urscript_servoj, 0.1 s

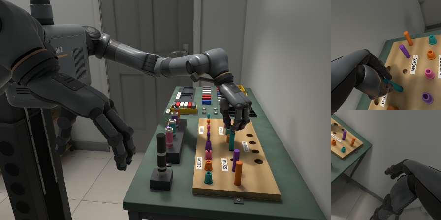R joints -15 56 43 135 69 -95 16, 407 -450 213, 0 0 -100, 100 0 0, 96, tips 17 -13 122, 29 106 123, 6 107 125, -18 107 121. L joints 60 27 -50 83 55 -65 13, 667 -37 86, 0 -1 -100, -71 70 0, 7, tips 17 -33 123, 24 -57 125, 6 -57 125, -13 -40 63. Torso joints 653. Base. Camera 589 -787 412, -17 92 -34, 99 17 -3
servoj([-0.2534, 0.9749, 0.7509, 2.3594, 1.2079, -1.6583, 0.2757]) # right
rq_move(0) # right
set_thumb([0.017, -0.013, 0.122]) # right
set_index([0.029, 0.106, 0.123]) # right
set_middle([0.006, 0.107, 0.125]) # right
set_ring([-0.018, 0.107, 0.121]) # right
servoj([1.0471, 0.4681, -0.8718, 1.4444, 0.9558, -1.1283, 0.2301]) # left
rq_move(236) # left
set_thumb([0.017, -0.033, 0.123]) # left
set_index([0.024, -0.057, 0.125]) # left
set_middle([0.006, -0.057, 0.125]) # left
set_ring([-0.013, -0.040, 0.063]) # left
set_torso([0.653])
set_base([0.000, 0.000, 0.0000])

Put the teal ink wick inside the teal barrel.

servoj([-0.2539, 0.9743, 0.7521, 2.3612, 1.2080, -1.6590, 0.2761]) # right
servoj([1.0593, 0.5003, -0.8417, 1.5223, 0.9701, -1.1928, 0.2632]) # left
rq_move(255) # left
set_thumb([0.018, -0.046, 0.120]) # left
set_index([0.023, -0.050, 0.122]) # left
set_middle([0.006, -0.051, 0.121]) # left
set_ring([-0.013, -0.040, 0.061]) # left
set_base([0.000, 0.000, 0.0004])
